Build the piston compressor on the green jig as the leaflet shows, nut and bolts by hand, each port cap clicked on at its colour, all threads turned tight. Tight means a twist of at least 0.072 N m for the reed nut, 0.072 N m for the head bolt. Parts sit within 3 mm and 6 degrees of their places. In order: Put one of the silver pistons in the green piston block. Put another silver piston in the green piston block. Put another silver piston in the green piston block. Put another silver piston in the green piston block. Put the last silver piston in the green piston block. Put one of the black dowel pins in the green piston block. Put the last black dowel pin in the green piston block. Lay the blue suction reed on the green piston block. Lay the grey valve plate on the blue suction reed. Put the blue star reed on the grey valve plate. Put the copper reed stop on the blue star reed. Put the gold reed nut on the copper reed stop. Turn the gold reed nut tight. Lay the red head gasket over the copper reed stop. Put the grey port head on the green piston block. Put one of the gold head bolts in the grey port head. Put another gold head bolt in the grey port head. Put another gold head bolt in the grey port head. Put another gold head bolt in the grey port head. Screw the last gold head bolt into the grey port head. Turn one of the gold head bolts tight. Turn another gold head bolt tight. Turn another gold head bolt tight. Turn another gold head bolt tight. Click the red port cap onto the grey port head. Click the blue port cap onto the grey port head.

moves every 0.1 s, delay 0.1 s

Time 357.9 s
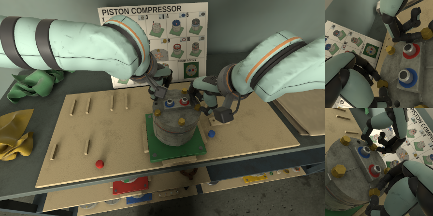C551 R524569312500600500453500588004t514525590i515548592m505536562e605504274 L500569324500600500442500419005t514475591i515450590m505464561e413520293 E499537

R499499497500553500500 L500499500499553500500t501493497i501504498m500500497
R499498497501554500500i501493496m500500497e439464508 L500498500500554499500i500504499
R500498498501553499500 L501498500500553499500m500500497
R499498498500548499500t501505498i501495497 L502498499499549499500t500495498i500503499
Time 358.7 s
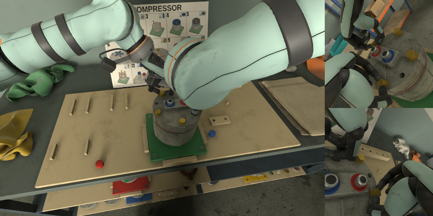C552 R524569311500600500551500586005t514525590i515549592m505536559e574485277 L501569323500600500400500507005t515474590i516450590m505464558e414536295 E499537

R501499500500447500500t500497500i500502500 L499499499500448500500t500502500i500499500
R501499500500446500500t501501500i500498499m500500504 L499498499500446500500t500497500i499498501m500500504
R501499500500447501500t501505499i501495498m500500503 L499498499501447500500t500495501i499498502
R500499500500452501500t501508498i501493497m500500499 L499498499501452500500t499499500
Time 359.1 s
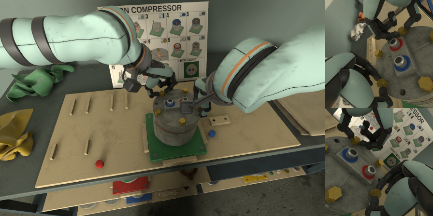C552 R524569311501600499473501596005t515525590i515549591m506536561e599500276 L500569323499600500426499433006t515474591i515447591m505464561e410522292 E499537

R500498500501469501500t500508497i501494497 L500498499501469499500t500499499i500502500
R500498500501491501500i501494497 L500498499501491500500t501496497i501505498m500500498
R500499499500519501500m500500497 L500499499500519501500t501493497i501507497m500500497
R500499499499543501500e466475511 L501499499499543501500
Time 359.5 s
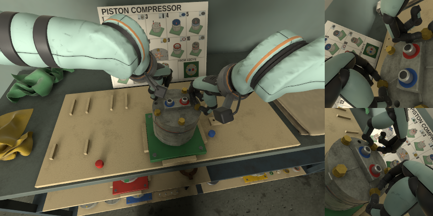C551 R524569311501600500453500588003t515527590i515548591m506536559e605505274 L500569323500600500442500419005t514474590i515450591m505464561e413518292 E499537

R499499499499553500500i501493497m500500497 L500499500499553500500t501493498i501504499m500500497
R500499498500554499500m500500497 L500499500500554499500
R500498498501553499500 L501499500500553499500t501493497i501505498m500500497
R500498498501548499500t501505498i501495497 L502499500499549499500t500495498i500504498
